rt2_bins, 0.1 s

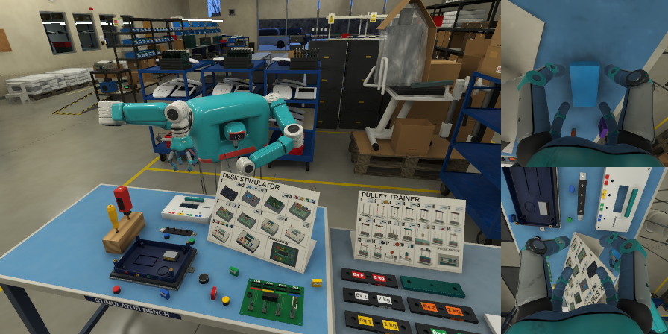R 361 -359 324, -1 0 -100, -13 99 0, 61, tips 0 -37 123, 37 0 123, 0 37 123, -37 0 123. L 336 -79 20, -1 0 -100, -95 -30 1, 77, tips 0 45 123, 45 0 123, 0 -45 123, -45 0 123. Base. Camera 1323 -617 800, -77 44 -45, 51 86 -2

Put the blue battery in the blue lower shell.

0 128 128 128 128 128 128 132 128 128 128 128 128 128 128 128 128 128 128 128 128 128 127 128 128 128 100 128 128 128 128 128 128 128 128 128 128 128 128 128 128 128
